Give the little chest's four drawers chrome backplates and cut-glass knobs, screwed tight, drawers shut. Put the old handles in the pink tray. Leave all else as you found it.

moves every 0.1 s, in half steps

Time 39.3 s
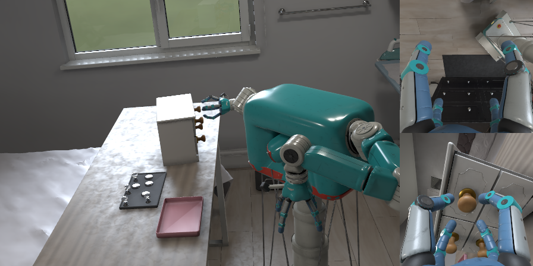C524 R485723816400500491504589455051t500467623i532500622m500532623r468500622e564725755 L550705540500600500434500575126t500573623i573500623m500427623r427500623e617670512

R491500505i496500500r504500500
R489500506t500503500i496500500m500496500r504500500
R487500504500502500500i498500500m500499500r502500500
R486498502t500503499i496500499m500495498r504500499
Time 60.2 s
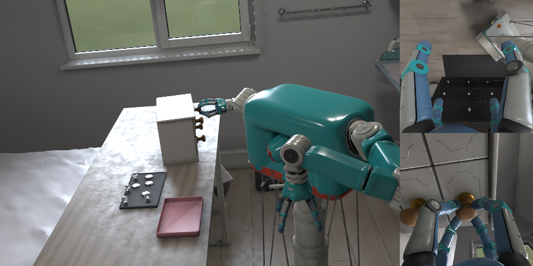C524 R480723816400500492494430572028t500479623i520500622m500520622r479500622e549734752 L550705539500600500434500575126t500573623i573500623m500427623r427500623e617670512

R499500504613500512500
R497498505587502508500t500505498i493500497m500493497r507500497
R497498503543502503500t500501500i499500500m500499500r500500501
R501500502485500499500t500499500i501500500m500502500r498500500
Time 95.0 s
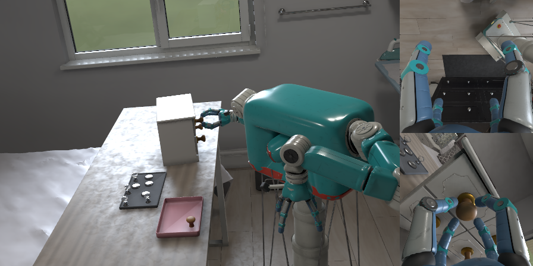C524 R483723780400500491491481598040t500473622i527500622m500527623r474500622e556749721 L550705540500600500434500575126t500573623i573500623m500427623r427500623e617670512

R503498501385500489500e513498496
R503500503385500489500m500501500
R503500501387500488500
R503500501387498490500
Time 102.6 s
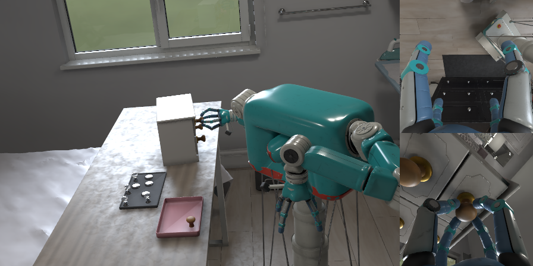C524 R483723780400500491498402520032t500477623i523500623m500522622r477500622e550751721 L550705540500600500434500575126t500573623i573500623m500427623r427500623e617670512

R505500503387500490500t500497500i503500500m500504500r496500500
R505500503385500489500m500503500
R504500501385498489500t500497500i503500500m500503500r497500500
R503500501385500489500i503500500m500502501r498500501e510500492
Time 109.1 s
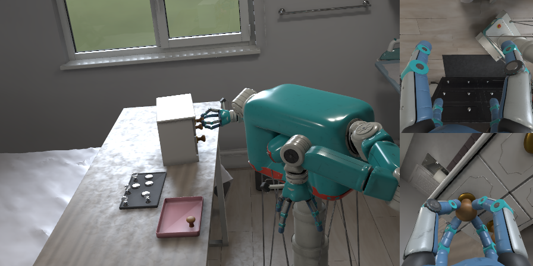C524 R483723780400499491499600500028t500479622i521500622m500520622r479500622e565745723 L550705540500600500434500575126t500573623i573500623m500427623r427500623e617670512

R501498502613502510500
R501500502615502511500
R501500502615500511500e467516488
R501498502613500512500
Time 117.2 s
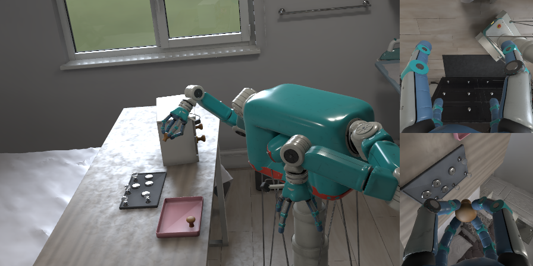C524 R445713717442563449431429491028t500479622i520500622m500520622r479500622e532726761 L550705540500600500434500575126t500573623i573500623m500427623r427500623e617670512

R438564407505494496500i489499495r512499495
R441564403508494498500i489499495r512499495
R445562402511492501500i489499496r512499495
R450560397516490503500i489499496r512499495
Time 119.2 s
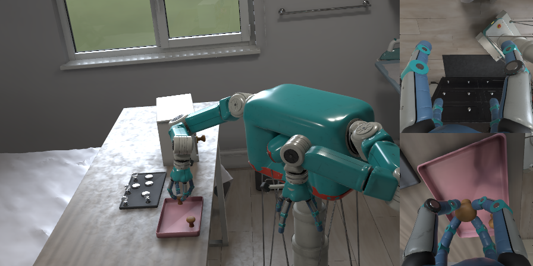C524 R458748652485599494540500408028t500479622i520500622m500520622r479500622e464707729 L550705539500600500434500575126t500573623i573500623m500427623r427500623e617670512

R561514520513450477500t500506498i491498497m500490496r510498496
R547510514511462482500t500505498i493498497m500492497r507498497
R532504508507476489500i493498498r507498498e490496482
R516500505503488495500i493498497r507498497
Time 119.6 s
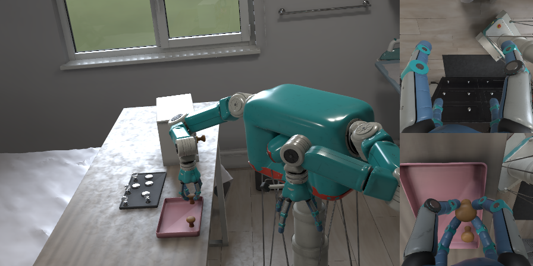C524 R469750656499600500566501425028t500479622i521500622m500520622r479500622e464706729 L550705539500600500434500575126t500573623i573500623m500427623r427500623e617670512

Ri493498497r508498497
Ri493498497r508498497
R503498501i493498497r508498497
R503500501i493498497r508498497
R503506501i493498497r508498497
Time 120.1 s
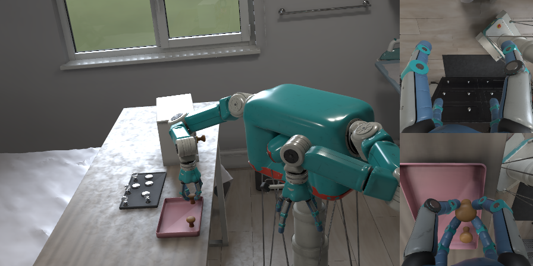C524 R469750656500600500566500425028t500479622i521500622m500520622r479500622e464705729 L550705540500600500434500575126t500573623i573500623m500427623r427500623e617670512

R501514502i493498498r508498497
R501522502i493498498r508498497
R503528501i493498498r508498497
R503526501i493498497r508498497
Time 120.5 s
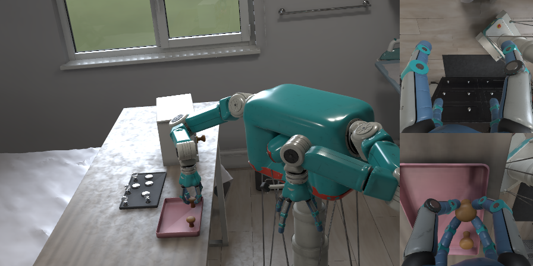C524 R469755656500600500566500425028t500479622i521500622m500520622r479500622e465707730 L550705540500600500434500575126t500573623i573500623m500427623r427500623e617670512

R503518501i493498497r508498497
R501510502i493498497m500492497r508498497
R501506504i493498497r508498497
R503502503i493498497r508498497
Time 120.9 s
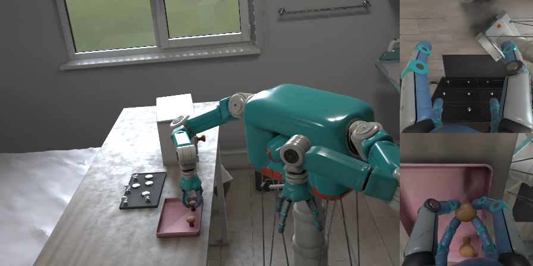C524 R469759656500600500566500425028t500479622i521500622m500520622r479500622e466709730 L550705540500600500434500575126t500573623i573500623m500427623r427500623e617670512

R503500501i493498497r508498497
Ri493498497r508498497
Rt500506498i492498497r509498497
Rt500505498i494498497m500493497r507498497
Rt500502499i498499499m500498499r502499499
Rt500499500i501500500m500501500r499500500
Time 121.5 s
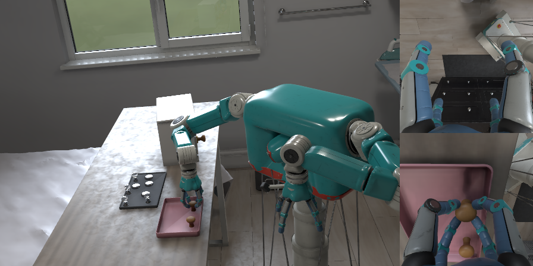C524 R469759656500600500566500425029t500478622i521500622m500521622r478500622e466709730 L550705540500600500434500575126t500573623i573500623m500427623r427500623e617670512

Rt500498500i502500500m500502500r498500500
Rt500496500i503500500m500503500r497500500
Rt500496500i504500500m500504500r496500500
Rt500495500i505500500m500506500r495500500
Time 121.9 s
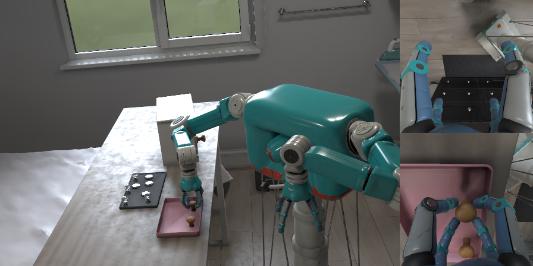C524 R469759656500600500566500425037t500474623i524500622m500524622r475500622e466709730 L550705540500600500434500575126t500573623i573500623m500427623r427500623e617670512

Ri505500501r496500501
Ri504500501m500504501r497500501
Rt500499501
R503494501
R503482501r499500500
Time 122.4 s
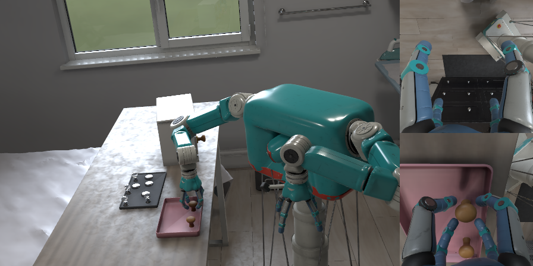C524 R469759656500600500566500425044t500471623i528500623m500529623r472500623e466709730 L550705540500600500434500575126t500573623i573500623m500427623r427500623e617670512

R503470501
R503464501
R500462500
R489462493494508502500
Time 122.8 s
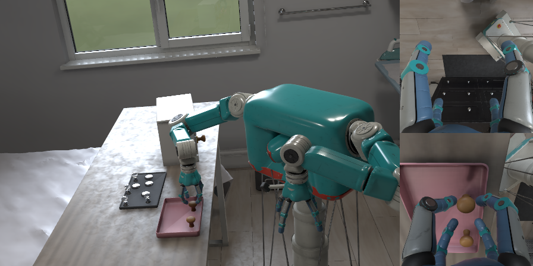C524 R469752656500600500566500425045t500471623i529500623m500529623r471500623e464706729 L550705540500600500434500575126t500573623i573500623m500427623r427500623e617670512

R474458483487518506500t500499500i501500500m500501500
R453440467478534511500
R436414453469548514500
R432388446457560510500
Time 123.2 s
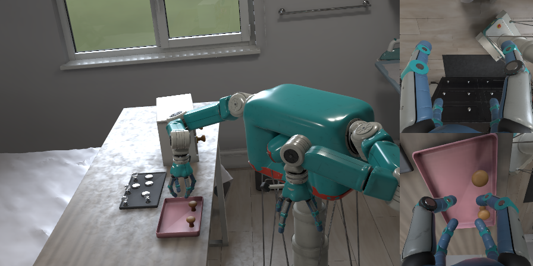C524 R459740648491599486547492412046t500470624i529500623m500530623r471500623e462702728 L550705540500600500434500575126t500573623i573500623m500427623r427500623e617670512

R438372446449566504500i501500500r499500500
R454364454443568491500e487498473
R474360464439566480500e491508471
R494366481436562466500
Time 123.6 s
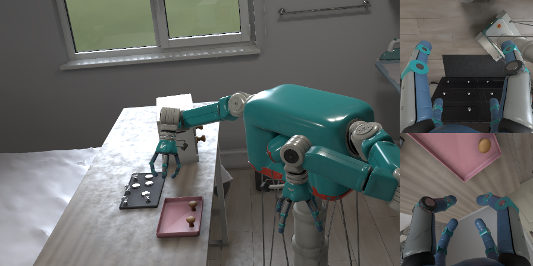C524 R447711637481587455498453411046t500470624i530500623m500530623r470500623e460699726 L550705540500600500434500575126t500573623i573500623m500427623r427500623e617670512

R510376497435556454500t500499500m500501500
R525394517438550440500
R534408533442544431500
R538428553446538425500e530560507
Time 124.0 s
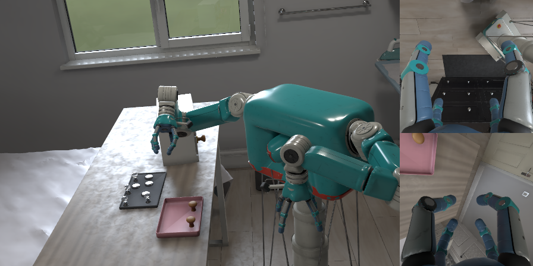C524 R451687639490566425444434450048t500469624i530500623m500531624r470500623e463705729 L550705540500600500434500575126t500573623i573500623m500427623r427500623e617670511

R541444569449534420500i501500500r499500500e544572511
R540460586454532416500e557576519
R539472601457528413500e569578524
R538486616459526412500e585580527
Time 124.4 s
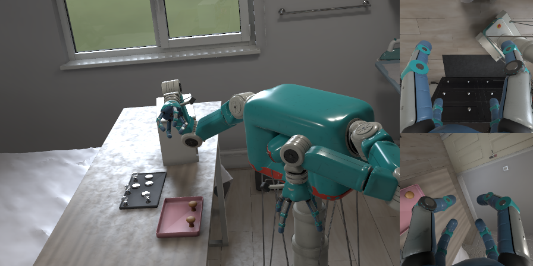C524 R460677656501538407405471487048t500469624i531500623m500531624r469500623e477721735 L550705540500600500434500575126t500573623i573500623m500427623r427500623e617670512

R537496627461528412500e600574531
R536504638463528411500e616564534
R537508648463528411500e627552535
R536510657462530416500e633536533
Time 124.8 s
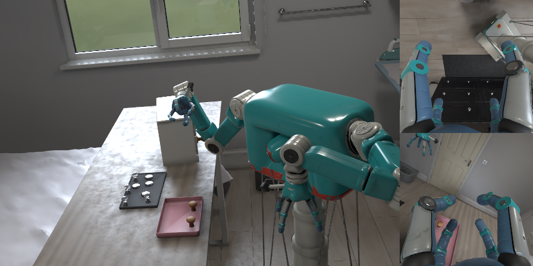C524 R466677681497513401404527506048t500469624i531500623m500531624r469500623e504736744 L550705540500600500434500575126t500573623i573500623m500427623r427500623e617670512

R536510663462534422500t500499500m500501500r499500500e633522528
R534510663463536430500e625506522
R532510664461536439500e614494520
R532510664462538449500e599488514
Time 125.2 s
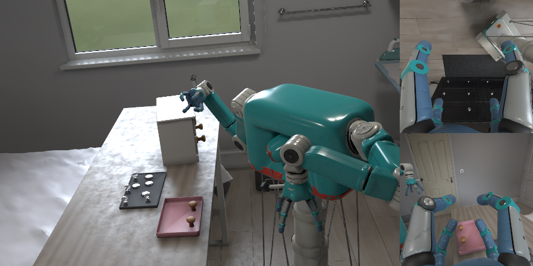C524 R474678720468490406441580511050t500468624i531500623m500531624r468500623e534738749 L550705540500600500434500575126t500573623i573500623m500427623r427500623e617670512

R530512665462540455500i501500500e585484510
R528520663462540462500e571482506
R527528661462540466500e558482504
R526540658463540470500e547484502
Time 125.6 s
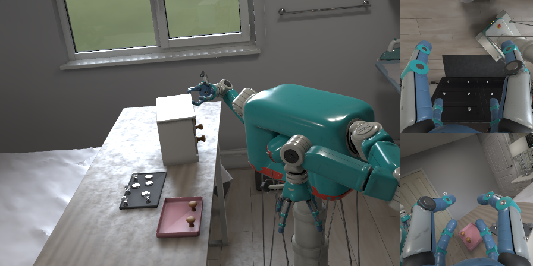C524 R479681751441480422466594502050t500468624i532500623m500532624r468500623e553734751 L550705540500600500434500575126t500573623i573500623m500427623r427500623e617670512

R527552653464540472500t500499500m500501500e535486499
R524568646464540474500
R524584637465538476500
R521600623467536475500
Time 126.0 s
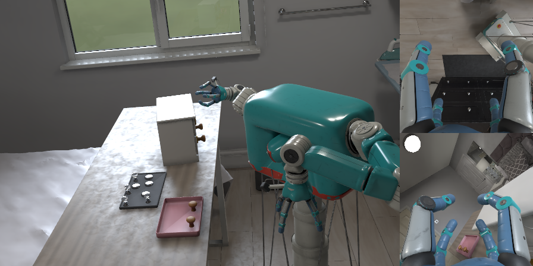C524 R485695787415476453484597480051t500468624i532500623m500532624r468500623e560730751 L550705540500600500434500575126t500573623i573500623m500427623r427500623e617670512

R519612611468534473500i501500500r499500500
R518628595467532471500
R516634581469528470500
R514634563472524471500
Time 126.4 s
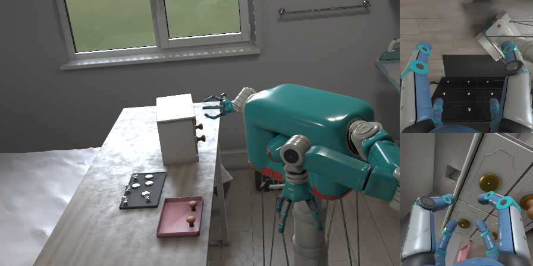C524 R488722809403486479496591459052t500467624i533500623m500532624r468500623e560729752 L550705540500600500434500575126t500573623i573500623m500427623r427500623e617670512

R514624548474518473500
R510596532481514479500
R507560521489510487500
R504530513494504494500
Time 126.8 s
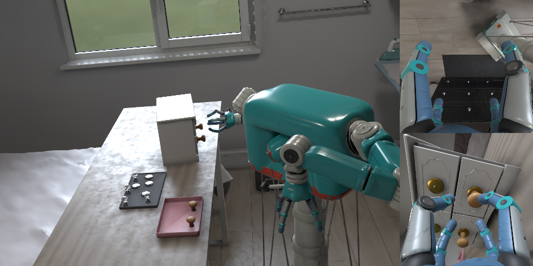C524 R490743816400499491504584446052t500467624i533500623m500532624r467500623e558729753 L550705540500600500434500575126t500573623i573500623m500427623r427500623e617670512

hold
hold
hold
hold
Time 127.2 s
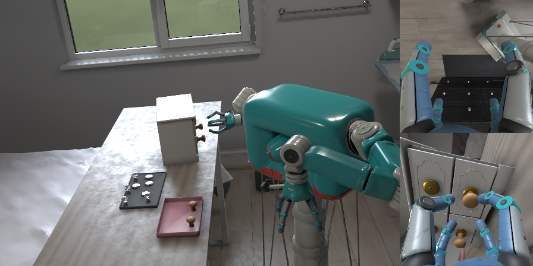C524 R490744817400500491504583445052t500467624i533500623m500532624r467500623e557729754 L550705540500600500434500575126t500573623i573500623m500427623r427500623e617670512

hold
R504500505
hold
hold
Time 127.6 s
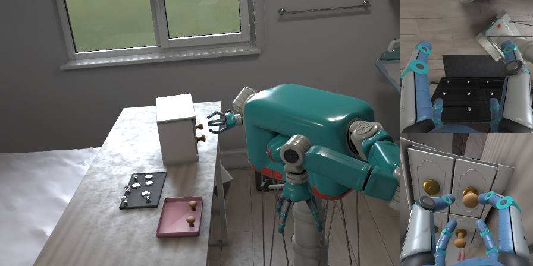C524 R490744817400500492504583445052t500467624i533500623m500532624r467500623e557729754 L550705540500600500434500575126t500573623i573500623m500427623r427500623e617670512

hold
R493504504t500503499i497500499m500496499r504500499
R484506503t500507498i491500498m500490497r509500498
R473510502t500502500i499500500m500498500r502500500
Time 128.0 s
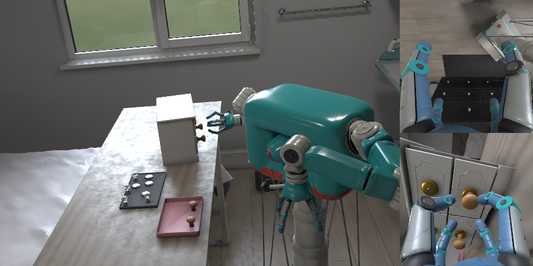C524 R488745817400500491504583445046t500470623i530500622m500529623r470500623e556729754 L550705540500600500434500575126t500573623i573500623m500427623r427500623e617670512

R465512501502500499500t500504499i495500499m500494499r505500499
R467508502t500499501i501500501m500502501r499500501
R475502502
R484502501
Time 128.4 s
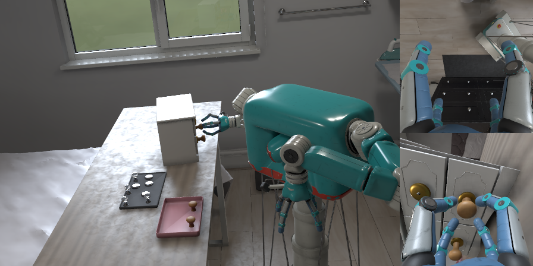C524 R481747817400500492505584446042t500472623i528500623m500527623r472500623e552730755 L550705540500600500434500575126t500573623i573500623m500427623r427500623e617670512

R488502502
hold
hold
Rt500505500i496500500m500496500r504500500
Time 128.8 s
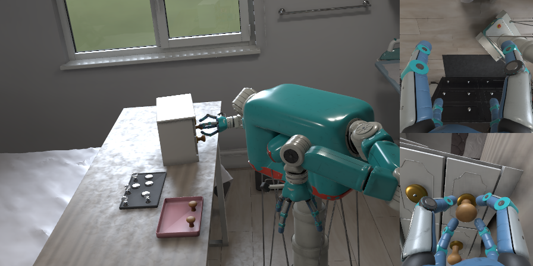C524 R480747816400500491505584446044t500471623i529500623m500528623r472500623e551731755 L550705540500600500434500575126t500573623i573500623m500427623r427500623e617670512

Rr505500500
Rt500505500i495500500m500496500
Rt500505500i495500500m500495500r505500500
Rt500504500i495500500r504500500
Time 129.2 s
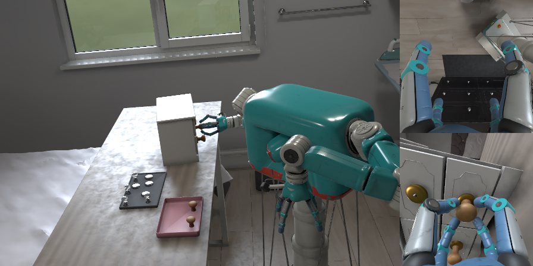C524 R480747817400500492505584446034t500477623i524500623m500524623r476500623e551731755 L550705540500600500434500575126t500573623i573500623m500427623r427500623e617670512

Rt500502499i498500499m500498499r502500499
Rt500504498i494500498m500494498r507500497
Rt500506497i491500496m500490496r511500495
Rr510500496
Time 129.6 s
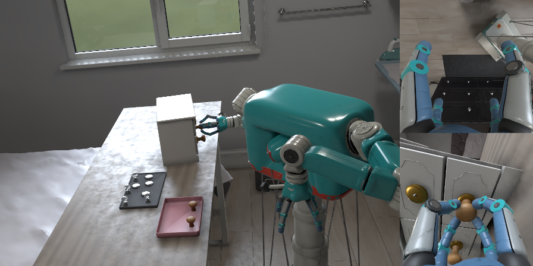C524 R480747816400500492505584446030t500479623i521500622m500522623r478500623e551731755 L550705540500600500434500575126t500573623i573500623m500427623r427500623e617670512

hold
Ri493500497
hold
hold
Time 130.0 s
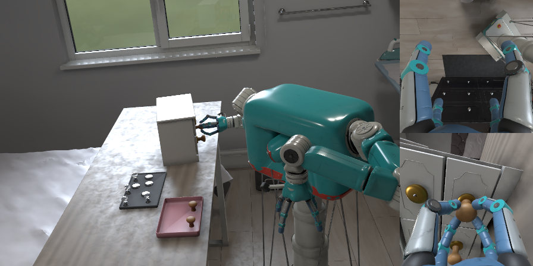C524 R480747816400500492505584446029t500479622i521500622m500522623r478500622e551731755 L550705540500600500434500575126t500573623i573500623m500427623r427500623e617670512

R503500503547500504500
R503500503594500510500
R501500504613500512500t500506498i492500497m500490496r511500496
R501500504615500511500t500505498i493500497m500493497r508500497
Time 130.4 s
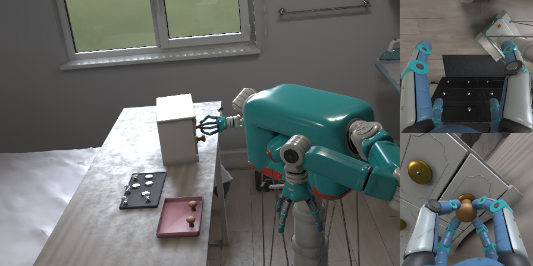C524 R480747816400500492500600497028t500480622i521500622m500521622r479500622e550732754 L550705540500600500434500575126t500573623i573500623m500427623r427500623e617670512

R501500504615500511500t500506497i492500496m500491496r509500496
R501500504615500511500t500505498i493500497m500493497r508500497
R501500504615500511500t500506498m500492497
R501500504615500511500t500507497i491500496m500491496r510500496
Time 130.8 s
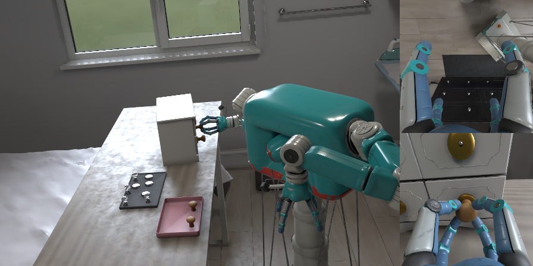C524 R480747816400500492494567574028t500480622i520500622m500521622r479500622e547733753 L550705540500600500434500575126t500573623i573500623m500427623r427500623e617670512

R501500504615500511500t500508497i490500496m500489496r511500496
R499500504613500512500t500508496i489500495m500489495r512500495
R499500504613500512500
R501500504615500511500
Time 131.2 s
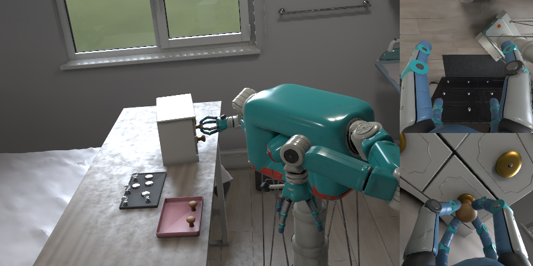C524 R479747817400500492492499600027t500480622i520500622m500521622r480500622e545734753 L550705540500600500434500575126t500573623i573500623m500427623r427500623e617670512

R501500504615500511500i489499496r512499495
R501500504615500511500
R501500504615500511500
R501498502606500510500t500506498i492499497m500492497r509499497
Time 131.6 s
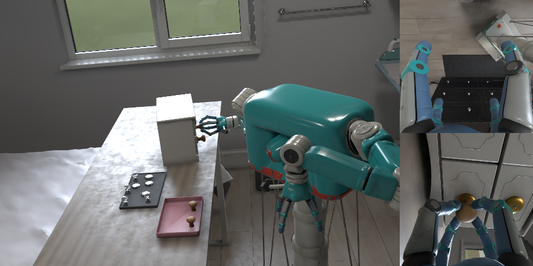C524 R479747816400500491495417555027t500480622i520500622m500520622r480500622e543735752 L550705540500600500434500575126t500573623i573500623m500427623r427500623e617670512

R501500504565500506500t500502499i497500499m500497499r503500499
R501500504515500501500t500499500i501500500m500501500r499500500
R503500503454500496500t500498500i502500500m500502500r498500500
R506500504409500492500t500497500i503500500m500503500r497500500
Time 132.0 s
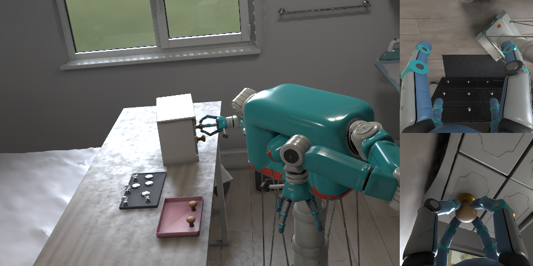C524 R479747816400500492496410543031t500478622i522500622m500522622r478500623e543735752 L550705540500600500434500575126t500573623i573500623m500427623r427500623e617670512

R506500504389500490500t500497500i504500500m500504500r497500500
R506500504385500489500t500497500m500503500r497500500
R505500503385500489500m500503500r497500500
R503502503385500489500t500498500i502500500r497500500
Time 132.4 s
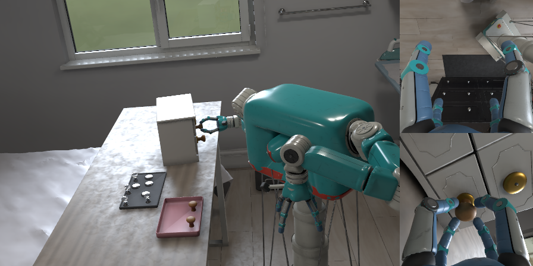C524 R480747817400500492492462592037t500475622i525500622m500525622r475500623e545734752 L550705540500600500434500575126t500573623i573500623m500427623r427500623e617670512

R503502503386500491500t500498501i502500501m500502501
R503500503387500490500i502500501m500502501
R503500503387500488500i502500501
R501500504385500489500t500499500
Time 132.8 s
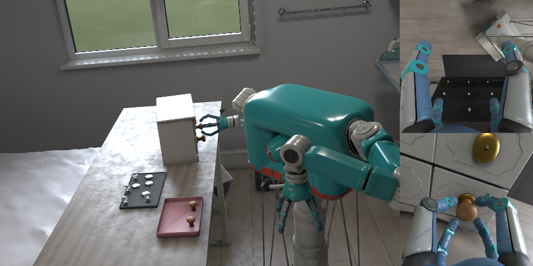C524 R480747816400500492493554584042t500473623i527500623m500527623r473500623e548733753 L550705540500600500434500575126t500573623i573500623m500427623r427500623e617670512

R501500504385500489500m500501500r499500501
R503500503385500489500
R503500503387500490500e506508492
R503502503387500490500t500503500i497500500m500497500r503500500
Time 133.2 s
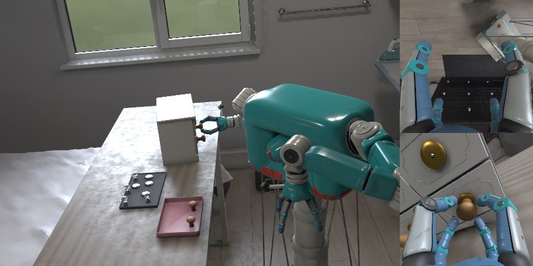C524 R480747816400500492499599515043t500472623i528500623m500528623r472500623e550732753 L550705540500600500434500575126t500573623i573500623m500427623r427500623e617670512

R501502504385500489500t500504499i495500499m500495499r506500498
R501500504394500490500t500503500i497500500m500497500r504500500
R501500504435500494500t500505500i495500500m500495500r505500500
hold
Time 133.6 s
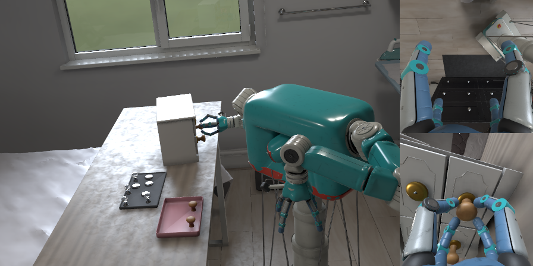C524 R480747816400500492505585447035t500476623i524500623m500524623r476500623e551731754 L550705540500600500434500575126t500573623i573500623m500427623r427500623e617670512

R501500504t500502500i498500500m500498500r502500500
Rt500504499i494500498m500495498r506500498
Rt500507497i489500496m500490496r511500496
Rt500506498i491500497m500492497r509500497
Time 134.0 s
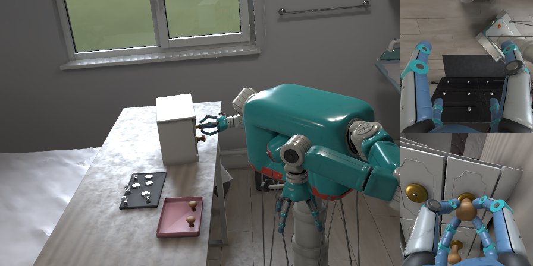C524 R480747816400500492505584446029t500479623i522500623m500521622r479500623e551731754 L550705540500600500434500575126t500573623i573500623m500427623r427500623e617670512

R503500503507500502500t500506497i490500496m500491496r509500496
R503500503546500506500r509500496
R502500506589500509500t500506497
R501500504611500510500i490500496
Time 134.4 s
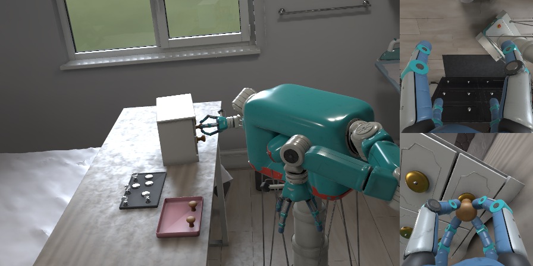C524 R480747816400500492502597478028t500479622i521500623m500521622r480500622e550732754 L550705540500600500434500575126t500573623i573500623m500427623r427500623e617670512

R501500504614500509500i489500495m500490496r510500495
R501500504615500511500t500507497i488500495m500489496r512500495
R501500504613500512500t500509496i487500494m500488495r513500494
R501500504613500512500
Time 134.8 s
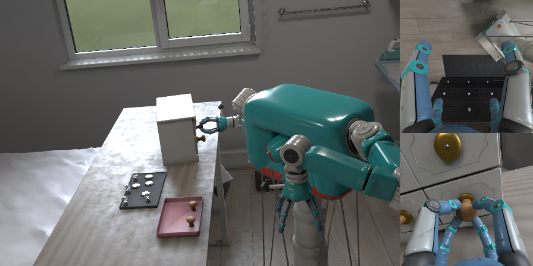C524 R480747816400500492495581558028t500479622i521500622m500520622r480500622e548733753 L550705540500600500434500575126t500573623i573500623m500427623r427500623e617670512

R501500504615500511500
R501500504613500510500
R499500504613500510500
R499500504615500511500
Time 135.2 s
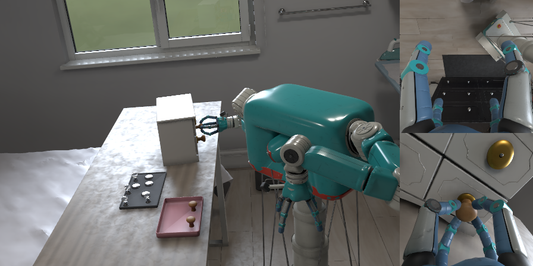C524 R480747817400500492492509599028t500479622i521500622m500520622r480500622e546734752 L550705540500600500434500575126t500573623i573500623m500427623r427500623e617670512

R501500504615500511500
R501500504613500512500
R501498502615500511500
R499498503614500509500
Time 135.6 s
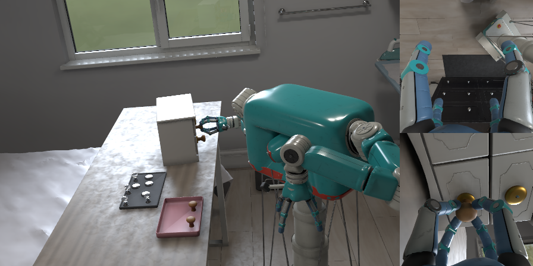C524 R480747817400500492494431572028t500479622i521500622m500520622r480500622e544735752 L550705540500600500434500575126t500573623i573500623m500427623r427500623e617670512

R499500504606500510500t500506497i490500496m500491496r510500496
R499500504565498506500t500502499i497500499m500497499r503500499
R501500504515500501500t500499500i501500500m500501500r499500500
R503500503454500496500t500498500i502500500m500502500r498500500
